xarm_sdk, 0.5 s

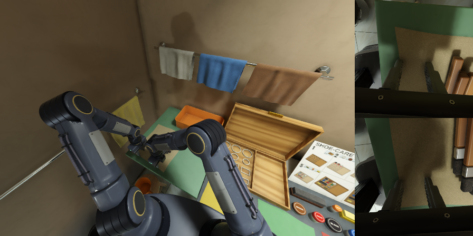R 332 213 16, 0 0 -100, 97 -26 0, 35. L 372 359 16, 0 0 -100, 96 -26 0, 36. Base. Head 15 45. Camera 51 23 735, 68 18 -71, 26 -97 0
right.set_servo_cartesian([332.1, 213.4, 16.2, 179.9, -0.3, 75.0])
right.set_gripper_position(271)
left.set_servo_cartesian([372.0, 358.7, 16.3, -179.9, 0.3, 74.8])
left.set_gripper_position(281)
base.move(0.0, 0.0, 0.0)
head.move(14.9, 45.1)

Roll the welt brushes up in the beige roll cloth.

right.set_servo_cartesian([332.7, 213.4, 8.5, 180.0, -0.4, 75.0])
right.set_gripper_position(241)
left.set_servo_cartesian([371.9, 358.8, 8.4, -180.1, 0.1, 74.7])
left.set_gripper_position(250)
base.move(-0.1, -0.2, 0.0)
head.move(15.1, 45.0)
